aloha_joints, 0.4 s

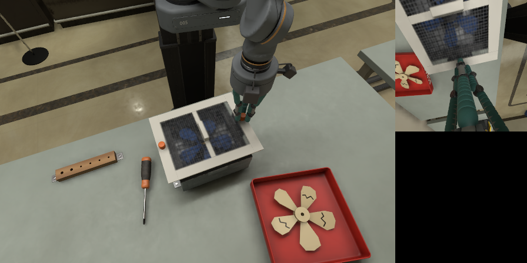R joints -34 31 25 134 -6 24 45, 459 103 141, 0 0 -100, -75 -66 0, 17. Torso joints 870. Base. Camera 807 -64 687, -50 4 -86, 15 99 -4
[-0.599, 0.548, 0.441, 2.341, -0.103, 0.411, 0.793, 0.13, 0.870, 0.000, 0.000, 0.000]

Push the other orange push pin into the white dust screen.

[-0.601, 0.551, 0.459, 2.340, -0.102, 0.392, 0.800, 0.06, 0.870, 0.000, 0.000, 0.000]
